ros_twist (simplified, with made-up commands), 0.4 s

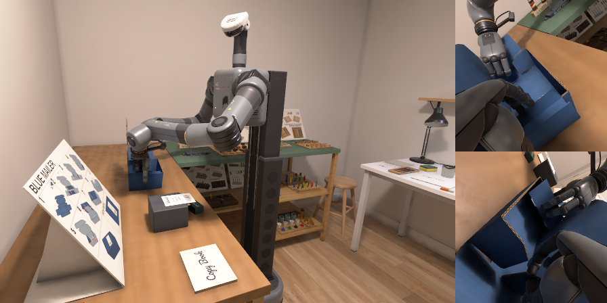R 506 -192 45, 43 -1 -90, 9 100 3, 0, tips 17 36 107, 24 50 108, 6 45 64, -14 43 56. L 482 35 64, -1 0 -100, 4 100 0, 77, tips 17 -4 123, 28 -98 125, 6 -96 124, -13 -41 67. Base. Camera 551 1112 452, -37 -89 -25, -93 37 4

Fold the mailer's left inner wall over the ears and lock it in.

right_twist: {linear: {x: 0.000, y: 0.000, z: 0.000}, angular: {x: 0.00, y: 0.00, z: 0.00}}
right_gripper: {position: 0.000}
right_thumb: {thumb_x: 0.000, thumb_y: 0.000, thumb_z: 0.000}
right_index: {index_x: 0.000, index_y: 0.000, index_z: 0.000}
right_middle: {middle_x: 0.000, middle_y: 0.000, middle_z: 0.000}
right_ring: {ring_x: 0.000, ring_y: 0.000, ring_z: 0.000}
left_twist: {linear: {x: 0.000, y: -0.011, z: 0.016}, angular: {x: 0.54, y: -0.02, z: 0.00}}
left_gripper: {position: 0.069}
left_thumb: {thumb_x: 0.000, thumb_y: -0.021, thumb_z: -0.001}
left_index: {index_x: -0.001, index_y: -0.002, index_z: 0.000}
left_middle: {middle_x: 0.000, middle_y: 0.000, middle_z: 0.000}
left_ring: {ring_x: 0.000, ring_y: 0.000, ring_z: 0.000}
cmd_vel: {linear: {x: 0.000, y: 0.000}, angular: {z: 0.000}}
